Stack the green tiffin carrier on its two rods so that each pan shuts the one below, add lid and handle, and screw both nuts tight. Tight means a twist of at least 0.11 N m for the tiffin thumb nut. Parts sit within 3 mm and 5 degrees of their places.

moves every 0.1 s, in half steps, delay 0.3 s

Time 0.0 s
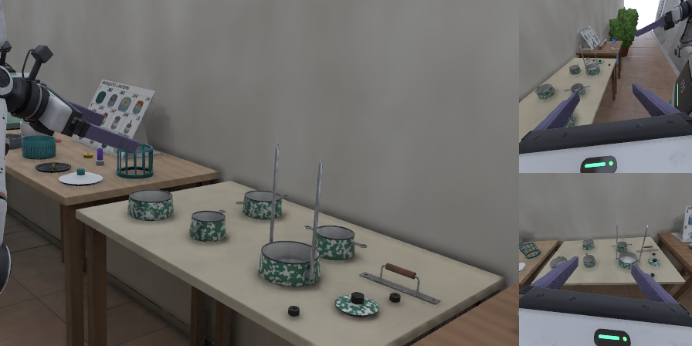C514 R436558538563539567565521427128e403593451 L373565628580539455453496412128e304604692

hold
R500494500 L500494500
R500480500e500480500 L500480500e500480500
R500468500e501468502 L500468500e501468497
R500464500e502468503 L500466500e501466497
R500474500e501474502 L500474500e500474500
R500488500e500488500 L500486500e500486500
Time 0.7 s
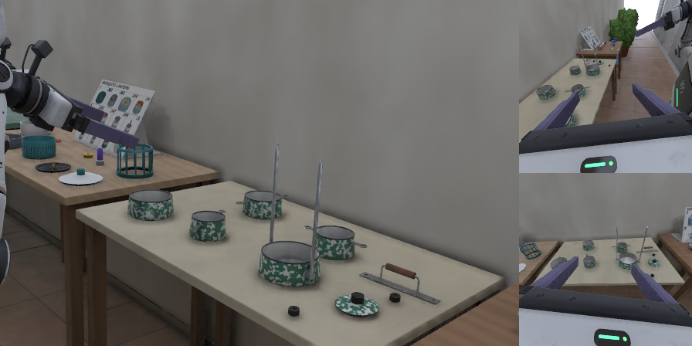C514 R436554538563539567565521427128e403591451 L373562628580539455453496412128e304602693

hold
hold
hold
B500500498
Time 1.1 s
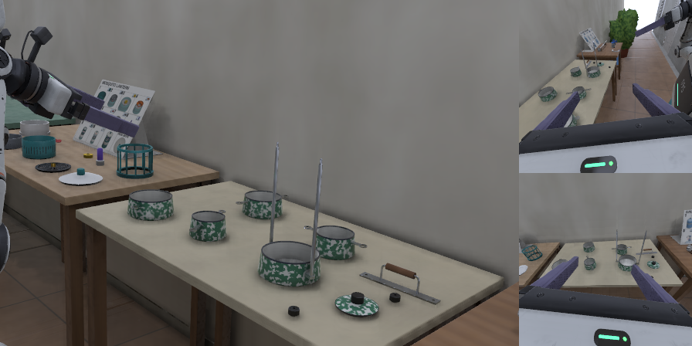C514 R436550538563539567565521427128e403585451 L373557628580540455453496412128e304596692

B501500490
B502500479
B502500468
R499500498 B503500459
B504500450
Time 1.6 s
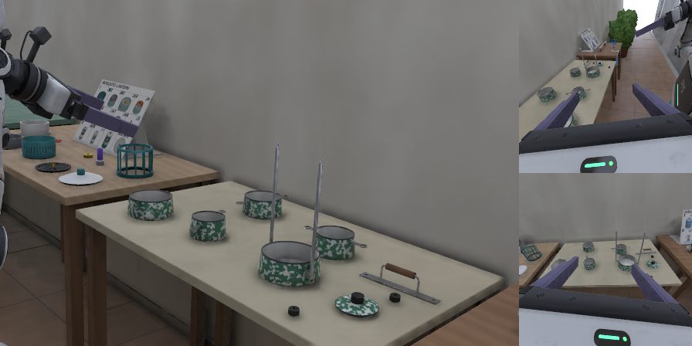C514 R436550536564539566564521426128e400585449 L374557627579539453451496413128e309596693

R502500499 L502500499 B504500442
B505499435
R499500498 B505499430
B505500426
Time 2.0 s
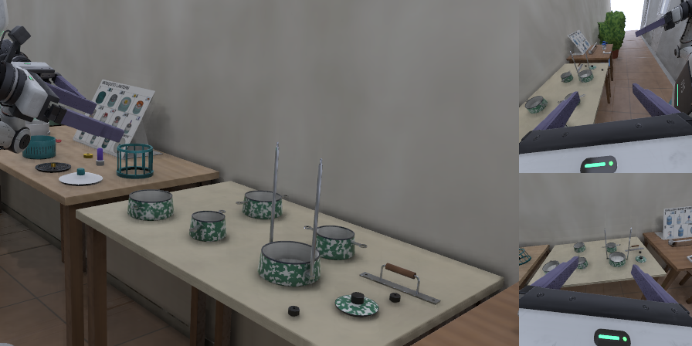C514 R433550523571539558555521419128e389586442 L383557621573539444441496419128e324596694

B505500424
L500500500 B506500423
B506500423
B506499426
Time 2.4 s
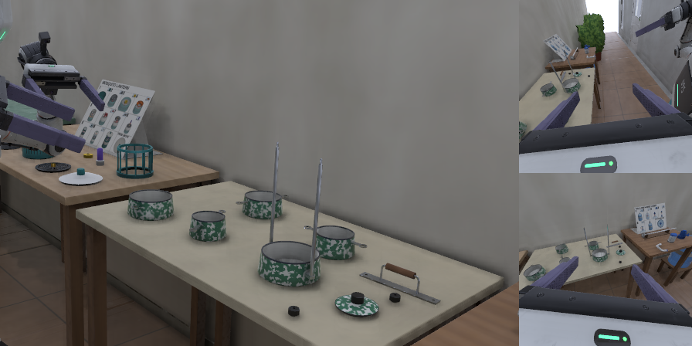C514 R423550497583539539534521408128e357586428 L398557604557540428423496436128e362596688

B505499430
B505500435
B504500442
B504500450
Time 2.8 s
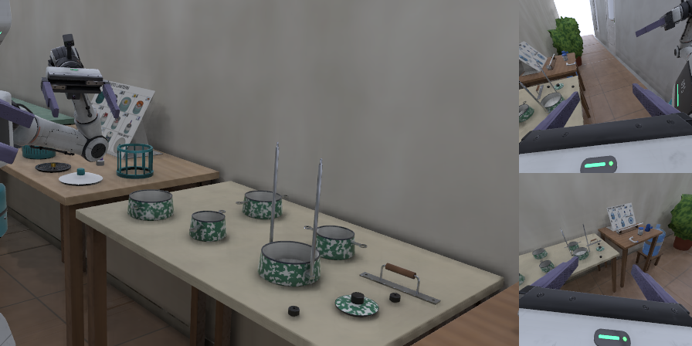C514 R408550476590539519511521403128e328586424 L409557585539540417410496456128e393596676

B503500458
B502500468
L499500503 B501500479
R501500502 B501500489
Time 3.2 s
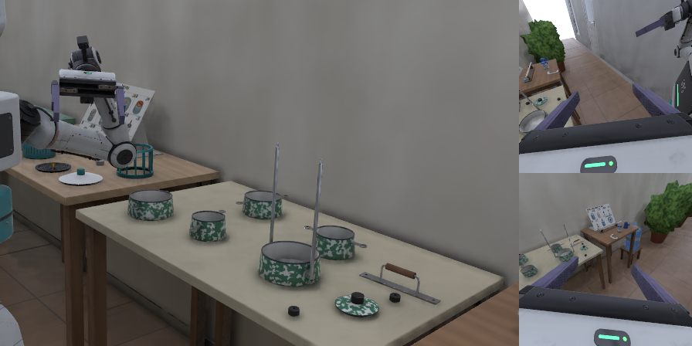C514 R395550464592539505496521402128e312586424 L413557572526540412405496470128e409596666

B504500497
R503500501 B512500500
B523500501
B534500500
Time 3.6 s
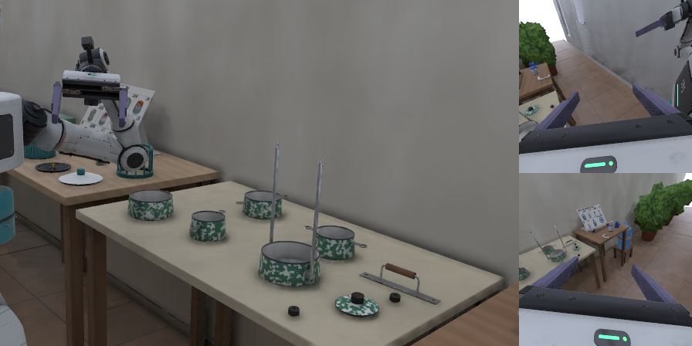C514 R389550459592539498489521403128e303586426 L414557566519540410403496477128e417596660

B544500500
B552500499
B557500499
B561500500
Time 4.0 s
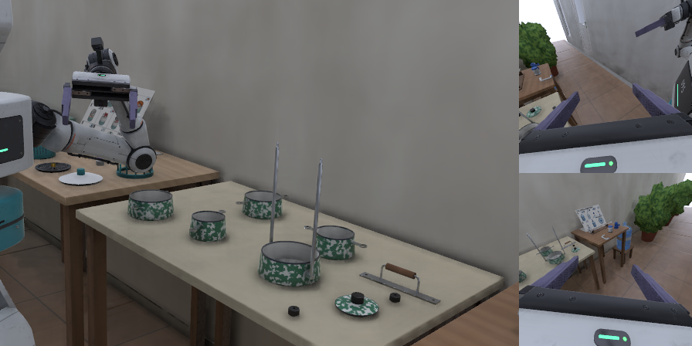C514 R400550455592539498489521403128e316585420 L425557562520539410403496477128e430596655

B564500500
B564500500
L500500500 B561500500
B557500500
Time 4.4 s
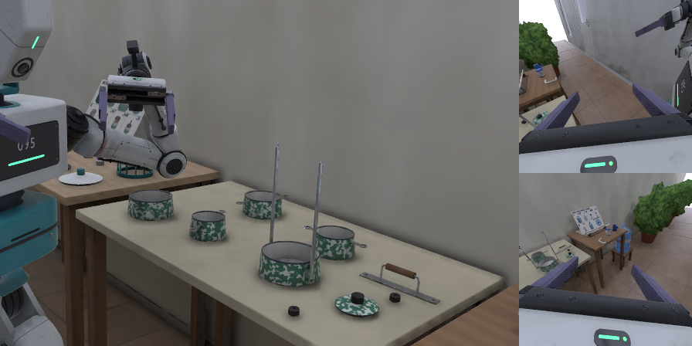C514 R421550447592539498489521403128e334585413 L446557553520539410403496477128e449596648

B551500499
B543500499
B534500500
B523500500
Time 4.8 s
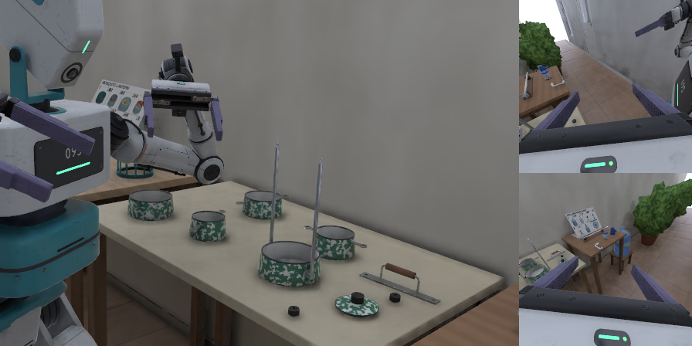C514 R447550437592539498489521403128e360585404 L472557544519540410403496477128e474596638

B512500500
B503500502
B500500508
B499500517
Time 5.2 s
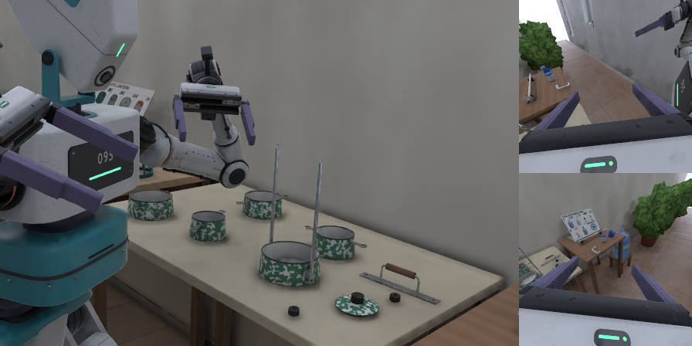C514 R463550431592539498489521403128e375585398 L488558537519540410403496477128e490596631

B500500526
L501500502 B501500535
R501500502 B501500542
B500500550
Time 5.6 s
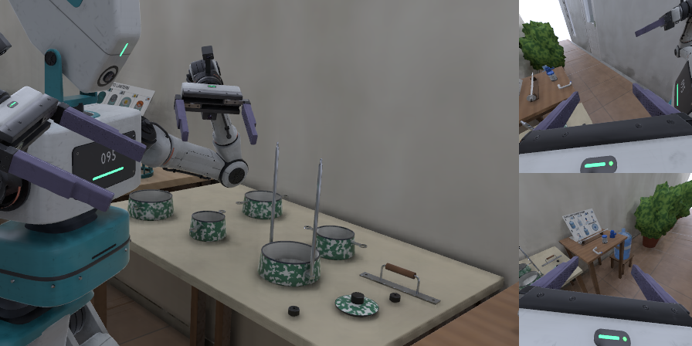C514 R465550432592539500491521403128e379585397 L487557540522540411403496475128e487596634

L498500501 B500500556
B500500562
B500500568
B500500572
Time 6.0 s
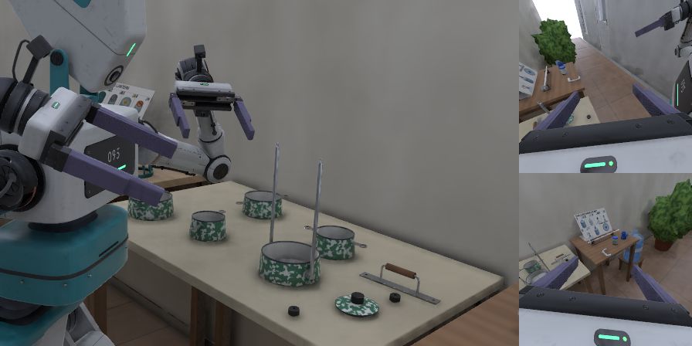C514 R477550442591539512504521402128e396585395 L486557551533539414407496463128e474596644

R501500502 B500500575
B500500578
B500500580
B500500580
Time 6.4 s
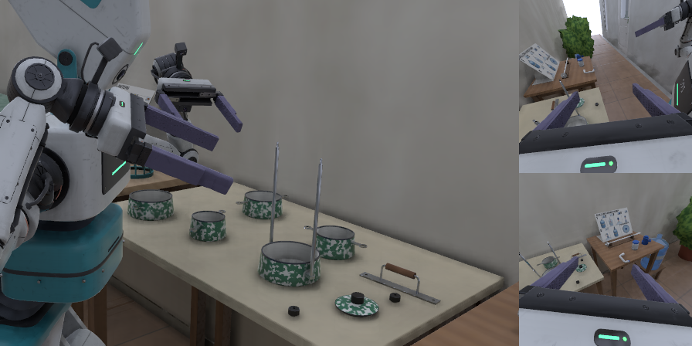C514 R496550462586539533527521406128e433585399 L479557570552539424419496442128e442596659

B500500579
B500500577
B500500575
B500500572
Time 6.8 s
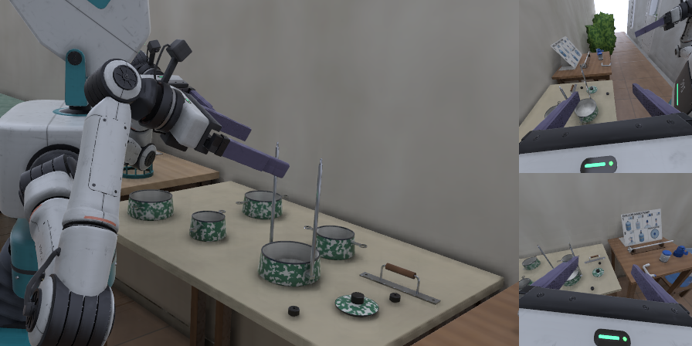C514 R511550488575539553549521415128e465585411 L467557588569539439436496424128e409596665

B500500567
B500500562
L500500500 B500500556
B500500549
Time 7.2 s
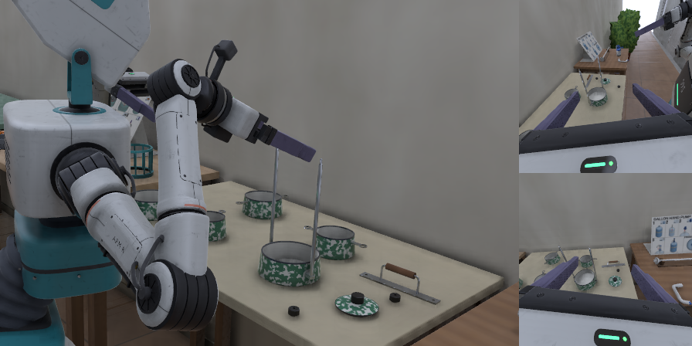C514 R518550511563539567565521427128e485585423 L455557600580539455452496412128e386596665

R501498497 B500500542
B500500534
B500500525
L502500499 B500500517
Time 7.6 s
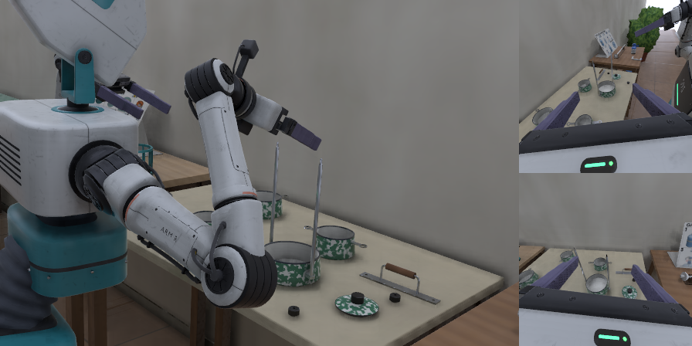C514 R520550532550539577577521439128e503585440 L442557609587539469469496405128e363596660

R499500498 B500500508
hold
hold
hold
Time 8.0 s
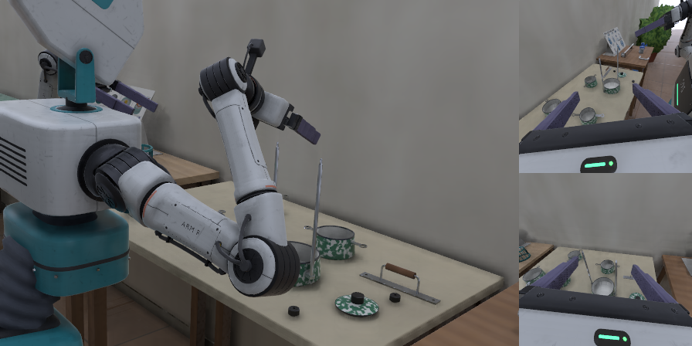C514 R520550542543539581582521446128e510585449 L435557612589539477477496403128e352596656

hold
R496520524493488500460
R493544551488478500460
R500562563487476501460
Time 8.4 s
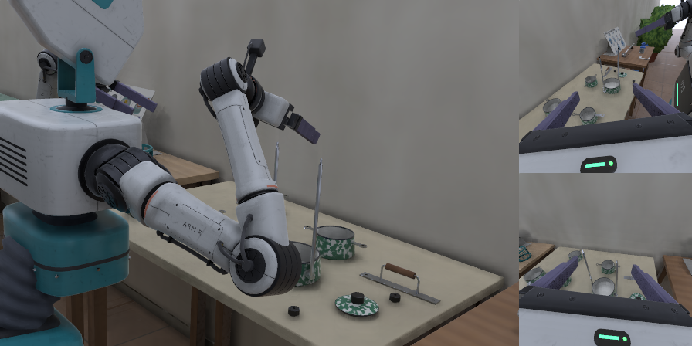C514 R519550542543539581582521446128e510585449 L435557612589539477477496403128e353596656

R507572566488478500460
R510580564491482501460
R511584561493486500460
R508588556495488499477
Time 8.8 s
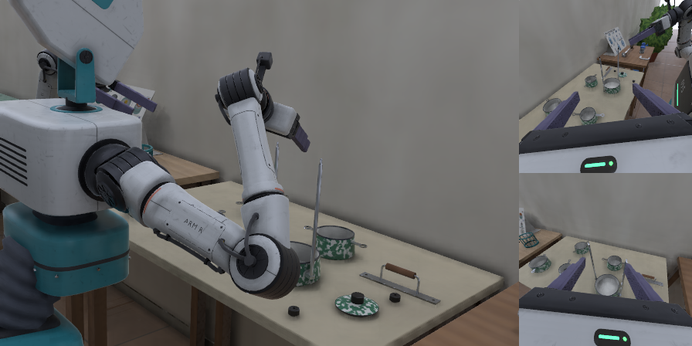C514 R519562555529547583590516459076e510586449 L435557612589539477477496403128e353596657

R502592550496490500500
R496594544494490501500
R490596541493488500500
R481598535495488499500
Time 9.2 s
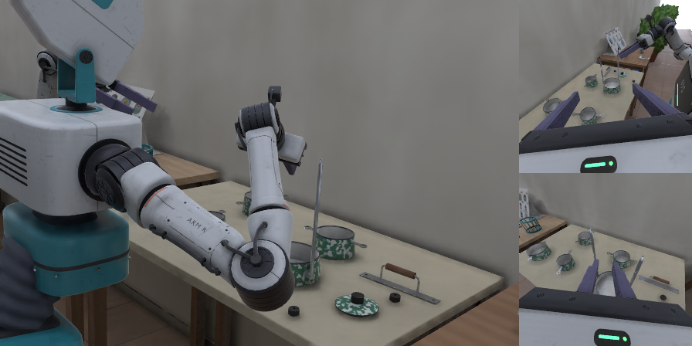C514 R521579566522551583593514467032e509589450 L435557612589540477477496403128e353596656

R474600527493488500500
R468598521491486501500
R467596520491484501500
R481584519491484501500
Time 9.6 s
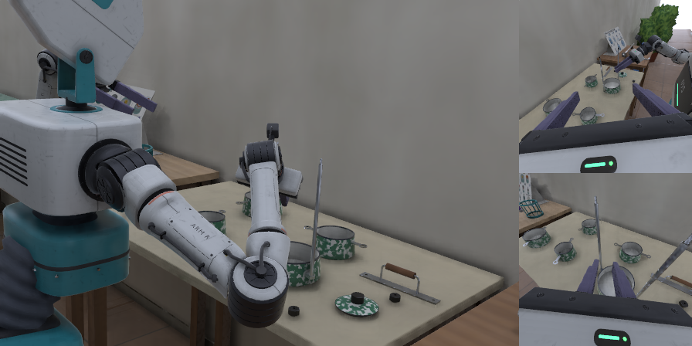C514 R517603575514556582596513475032e507599452 L435557612589540477477496403128e353596656

R495566519493486500500
R500538512
hold
hold
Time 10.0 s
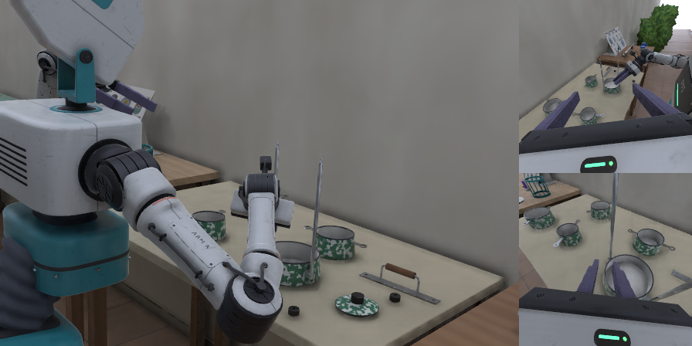C514 R513620579505560580598512485032e505605454 L435557612589540477477496403128e353596656

hold
hold
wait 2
R502516511
R502532520
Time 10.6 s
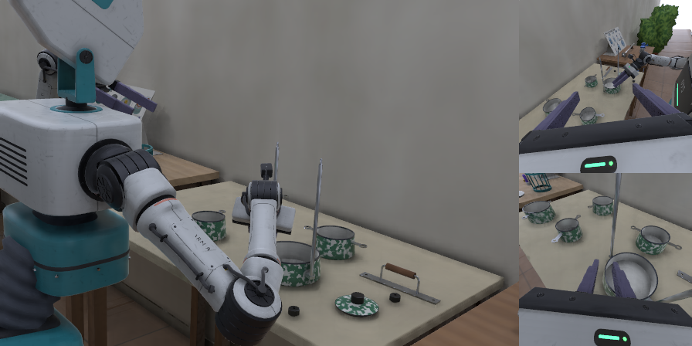C514 R513623580504561579598511487032e505607455 L435557612589539477477496403128e353596656

R502542520
R502542515
R502538511
R500530507
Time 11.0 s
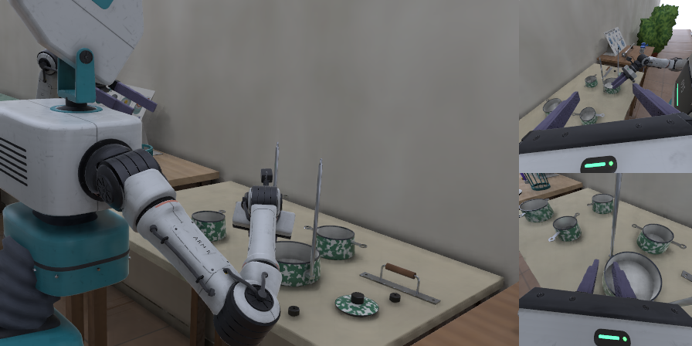C514 R513628582504561579598511487032e504610457 L435557612589539477477496403128e353596656

R499518503
hold
hold
R500500500498500501468
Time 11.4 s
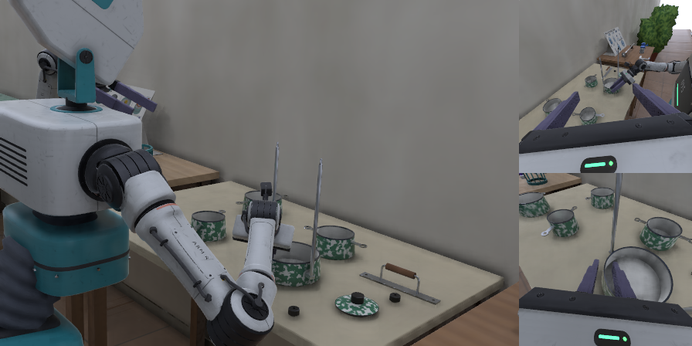C514 R513635584504561579598511487032e502614459 L435557612589539477477496403128e353596656

hold
hold
hold
hold
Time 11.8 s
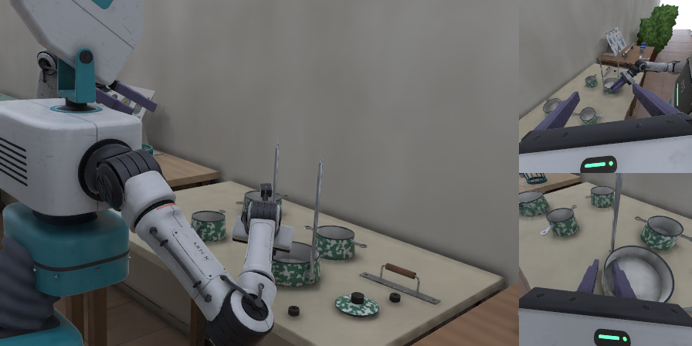C514 R513636584504562579598512487032e502614459 L435557612589539477477496403128e353596656

hold
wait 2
R485498507502490499500
R469498514502480499500
R457498519502476499500
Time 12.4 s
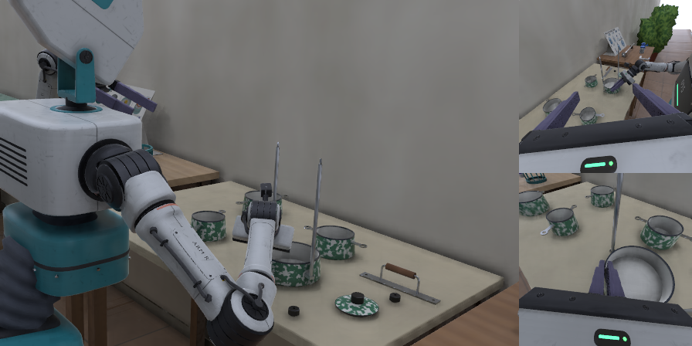C514 R513636584504562579598512486007e502614459 L435557612589539477477496403128e353596656

R453498519500474500500
R451498520500474500500
R454498521502472499500
R456498520502472499500
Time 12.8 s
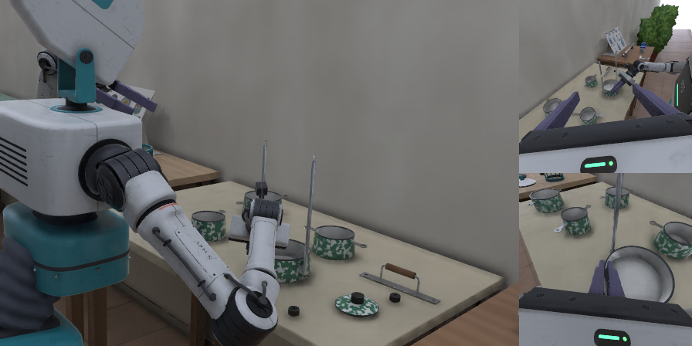C514 R506636587492562578599511501007e504614462 L435557612589539477477496403128e353596656

R456496520501474502500
R456496520500474500500
R457498519502472499500
R462498518502474499500
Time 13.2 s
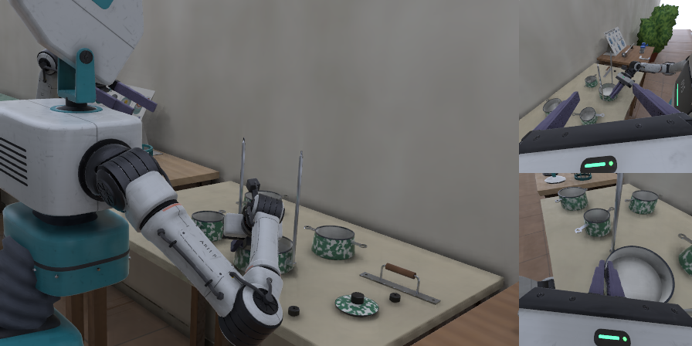C514 R494636592473561574596512525007e507617471 L435557612589540477477496403128e353596657

R467498515502478499500
R480498510502488499500
hold
hold
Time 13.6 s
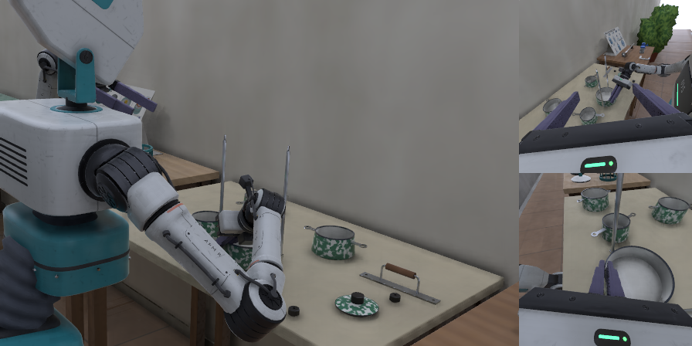C514 R486636596460561568590512542007e508618478 L435557612589540477477496403128e353596657

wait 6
R502496499
hold
hold
hold
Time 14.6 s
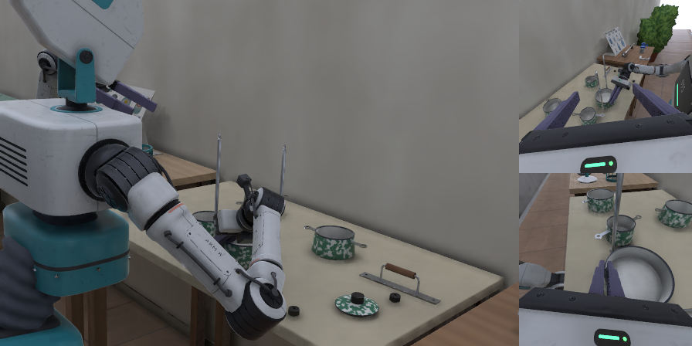C514 R485636597458561567589512544007e508619480 L435557612589539477477496403128e353596656

R500498500502500499518
hold
hold
hold
hold
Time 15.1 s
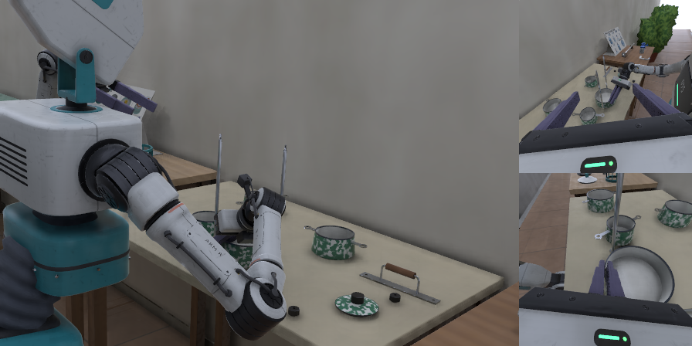C514 R485635596458561567589512544007e508619480 L435557612589539477477496403128e353596656

hold
R500486493 L507506515501496502460
R502456480 L517516541502488503460
R508442458500502500500 L528524567501482506460
R514446431500506500500 L535530582502478508500
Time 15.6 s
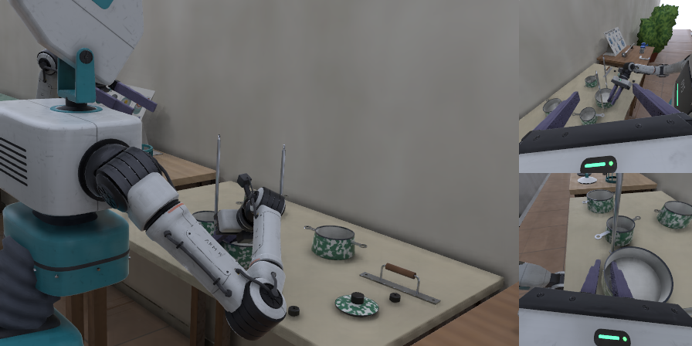C514 R485635596458561568589511544025e508619480 L435557612589539477477496403128e353596656

R527448421499514498500 L536536591502474508500
R542446426501526497500 L531540594504472507460
R552444443501532497500 L522548594504472507460
R562436463501534497500 L512554591503472510463
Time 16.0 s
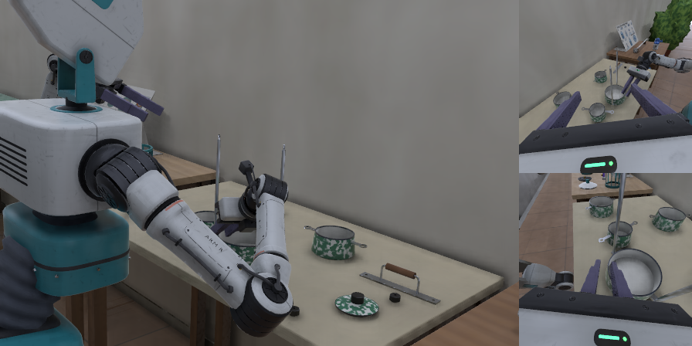C514 R487624587461561569590511542025e510612471 L441562625589544488488496401109e350598655

R569430479501536497500 L501560588503472510500
R572430487502536496500 L491564582504472507500e479534473
R573430489502536496500 L481570577504472507500e477542465
R572436487502536496500 L471574571503472510500e471542459
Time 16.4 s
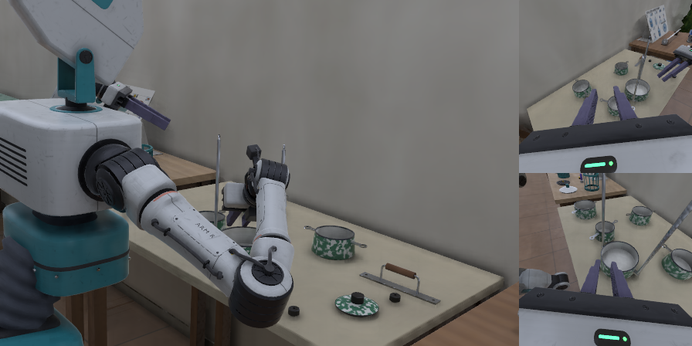C514 R498611574479561576598508520025e509596453 L446573645587549506508498400032e347602652

R572442485501538495500e504468495 L461576563503472510500e469542453
R576450483501538495500 L452576557503472510500e468546447
R583458483502536496500 L448576552503472510500
R587464483502536496500 L446576551503472510500
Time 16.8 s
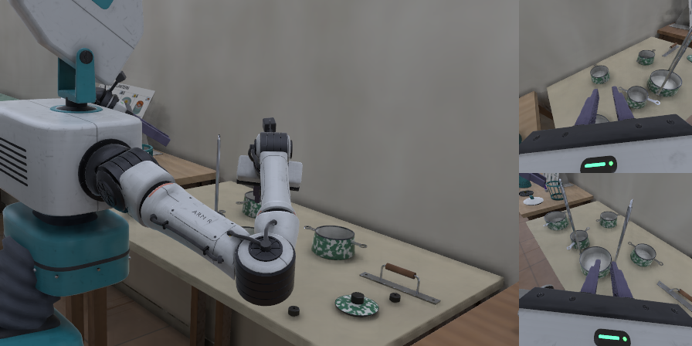C514 R516594571506561579599505489025e510584449 L441590664580554527531502405032e339613642

R592472482501536495500 L448576550503474510500
R594480481500536496500 L448576550503474510500
R591488480501534497500 L452570545502474508500
R583494483502532496500 L460560538501478506500
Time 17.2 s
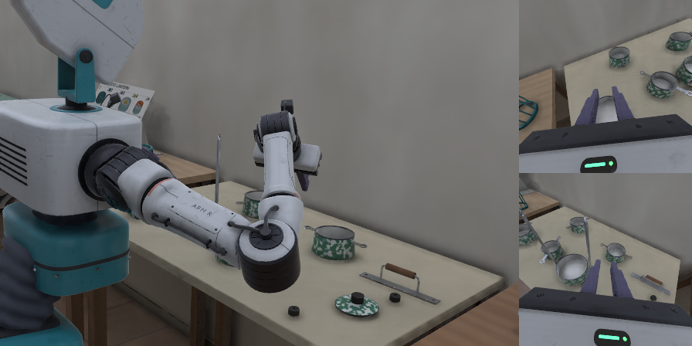C514 R532586568526559576594503465025e512581450 L431605674570558541547506412032e334621632

R560498487500522496500 L472540526503486505500
R525498495501510497500 L486518511502494503500
R503500498
hold
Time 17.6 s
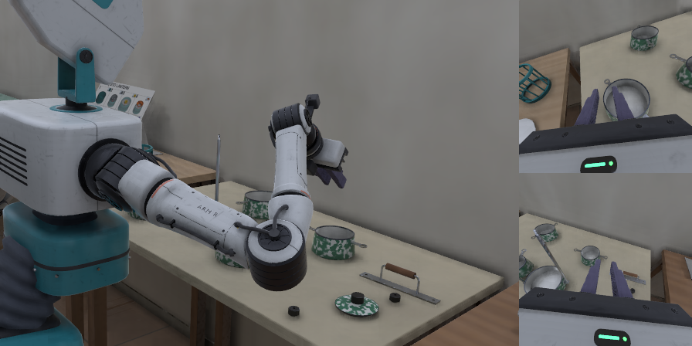C514 R554583563548557566581501441025e515584456 L420622685557561555563511423032e330627618

hold
hold
R500500500
hold
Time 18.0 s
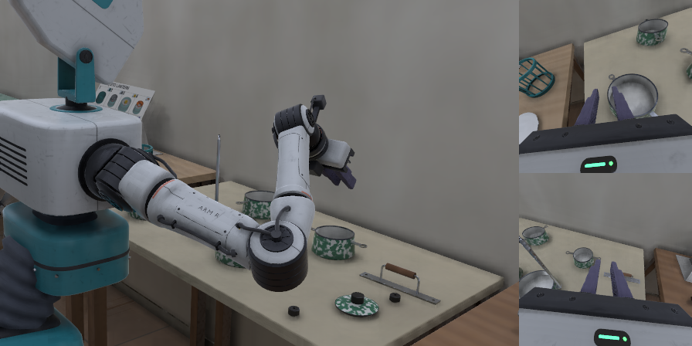C514 R555583563550557565579500439025e515584455 L419623685556561556564512424032e330627618

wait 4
R498502501
hold
R500500500
hold
hold
L509516507
L515532514
L516542516
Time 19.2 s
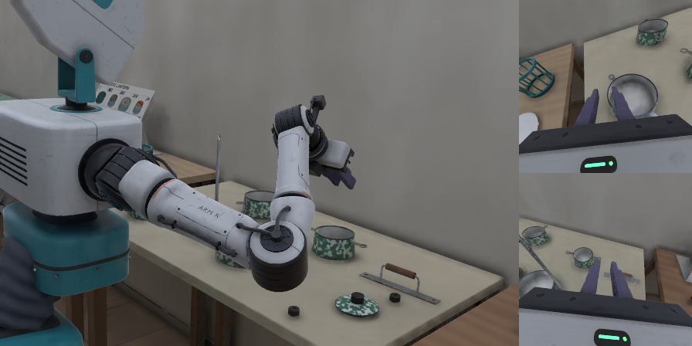C514 R555583563550557565579500439025e515584455 L419623685556561556563512424032e330627618

L513544511
L509538507
L505530504
L504518502
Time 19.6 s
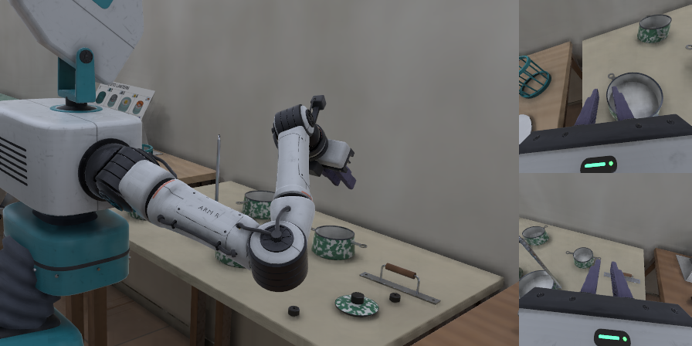C514 R555583563550557565579500439025e515584455 L422630688556561556563512424032e331629616

hold
hold
L500500500499500498468
hold
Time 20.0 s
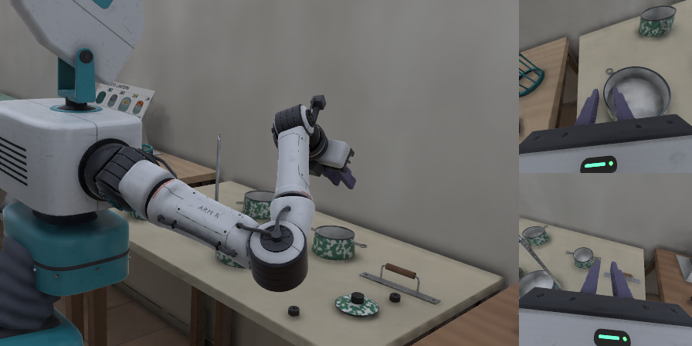C514 R555583563550557565579500439025e515584455 L423635689556561556563512424032e331630614

hold
hold
hold
hold
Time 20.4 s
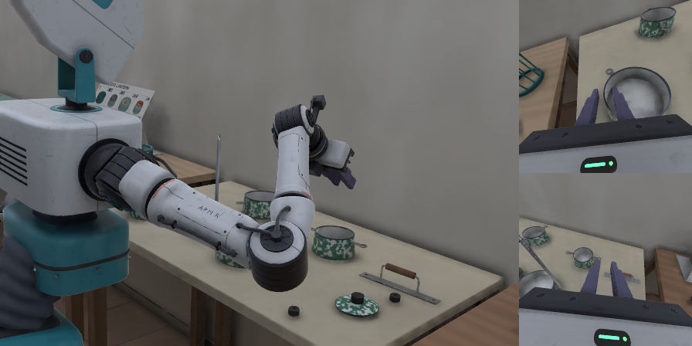C514 R555583563550557565579500439025e515584455 L423635689556561556563511424014e331631613

L500496500
L500482500
L500464500500500500500
L500444500
L500432500
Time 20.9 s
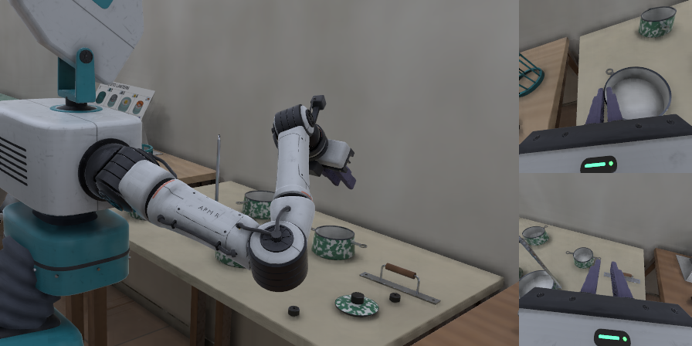C514 R555583563550557565579500439025e515584455 L423635689556561556563511424007e331630614

L500432500
L500442500
L500468500
L500490500
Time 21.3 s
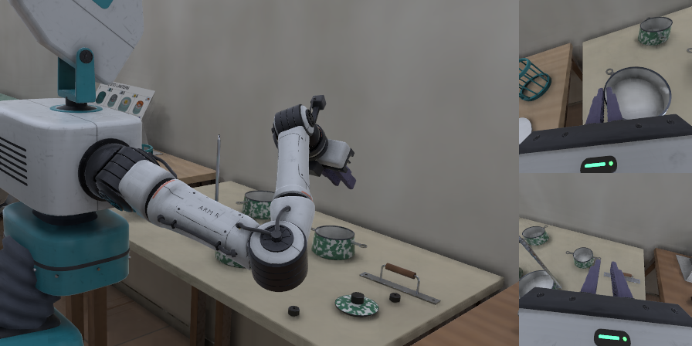C514 R555583563550557565579500439025e515584455 L423624689556561556563511423007e332627621

hold
hold
hold
hold
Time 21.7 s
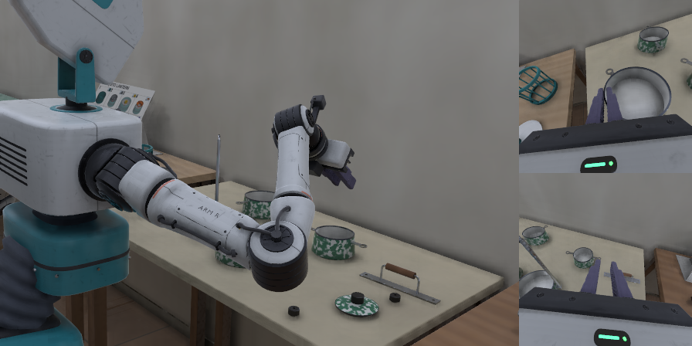C514 R555583563550557565579500439025e515584455 L423616689556561556563512424007e333624627

hold
L528480485499512498500
L560458471499524498500
L574446465500530500500
L580444459500532500500e546462566
L582442458499534498500e556464562
L584440457499536498500e562462556
